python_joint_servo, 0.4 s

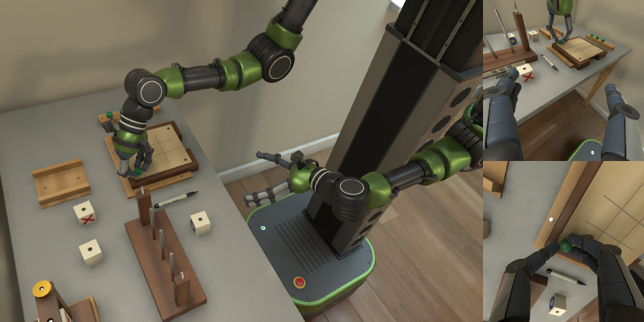R joints -2 18 80 20 -66 145, 629 -172 851, -3 -3 -100, -84 -55 4, 13, tips 0 -14 144, 12 15 146, -12 17 147. L joints -5 -27 112 74 -79 12, 387 14 909, 69 -62 -38, -67 -74 0, 126, tips 0 75 145, 12 -74 147, -12 -74 147. Torso joints 671. Base. Camera 773 447 1619, -40 -52 -75, -86 50 11
right.servo_j([-0.033, 0.309, 1.404, 0.350, -1.147, 2.539])
right.gripper.move(0.013)
right.move_thumb(0.000, -0.014, 0.144)
right.move_index(0.012, 0.015, 0.146)
right.move_middle(-0.012, 0.017, 0.147)
left.servo_j([-0.080, -0.476, 1.955, 1.291, -1.371, 0.218])
left.gripper.move(0.126)
left.move_thumb(0.000, 0.075, 0.145)
left.move_index(0.012, -0.074, 0.147)
left.move_middle(-0.012, -0.074, 0.147)
torso.move(0.671)
base.move(0.000, 0.000, 0.000)

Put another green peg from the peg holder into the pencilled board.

right.servo_j([0.067, 0.272, 1.545, 0.390, -1.279, 2.482])
right.gripper.move(0.028)
right.move_thumb(0.000, -0.023, 0.145)
right.move_index(0.012, 0.022, 0.146)
right.move_middle(-0.012, 0.022, 0.147)
left.servo_j([-0.081, -0.477, 1.956, 1.291, -1.370, 0.218])
